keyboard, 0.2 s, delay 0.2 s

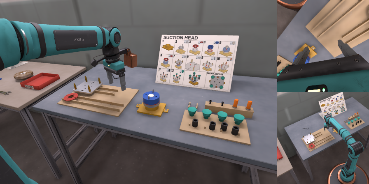R -134 370 714, 1 100 -1, -66 1 75, 96. Camera 1315, -4 51 86, 100 8 0

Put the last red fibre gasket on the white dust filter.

> a57 f7 w16
